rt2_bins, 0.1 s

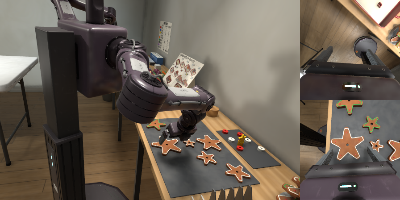R 232 -346 63, 19 45 -87, 93 -37 1, 110. L 383 402 255, 0 0 -100, 5 -100 0, 110. Base. Camera -368 -758 555, 66 64 -40, 72 -68 10

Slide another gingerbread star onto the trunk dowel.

0 125 126 121 128 128 128 0 128 128 128 128 128 128 0 128 128 128
